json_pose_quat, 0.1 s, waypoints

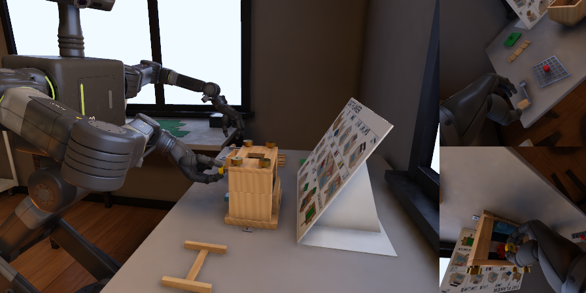R 446 -17 111, 100 0 0, 0 36 -93, 16, tips 15 32 124, 25 62 125, 6 63 125, -10 43 56, -22 42 51. L 360 527 66, -1 1 -100, -98 17 1, 36, tips 15 -21 124, 24 -72 126, 6 -72 125, -10 -41 66, -21 -39 60. Base. Camera 640 -703 377, -26 93 -28, 97 26 -2
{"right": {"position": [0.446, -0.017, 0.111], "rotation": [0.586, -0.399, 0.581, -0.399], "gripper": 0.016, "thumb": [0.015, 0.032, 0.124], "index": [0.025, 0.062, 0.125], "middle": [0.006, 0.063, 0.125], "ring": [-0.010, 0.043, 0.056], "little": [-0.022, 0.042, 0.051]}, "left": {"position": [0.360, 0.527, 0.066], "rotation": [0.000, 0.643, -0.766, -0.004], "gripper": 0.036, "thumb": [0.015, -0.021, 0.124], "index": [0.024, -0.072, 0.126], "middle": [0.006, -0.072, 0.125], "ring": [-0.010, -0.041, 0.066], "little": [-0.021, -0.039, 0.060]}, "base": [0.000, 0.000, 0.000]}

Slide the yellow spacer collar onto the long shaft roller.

{"right": {"position": [0.464, -0.016, 0.111], "rotation": [0.582, -0.401, 0.585, -0.398], "gripper": 0.001, "thumb": [0.017, 0.050, 0.119], "index": [0.022, 0.052, 0.122], "middle": [0.005, 0.057, 0.122], "little": [-0.021, 0.041, 0.052]}, "left": {"position": [0.359, 0.528, 0.065], "thumb": [0.015, -0.022, 0.124], "middle": [0.006, -0.073, 0.125], "little": [-0.021, -0.038, 0.060]}}
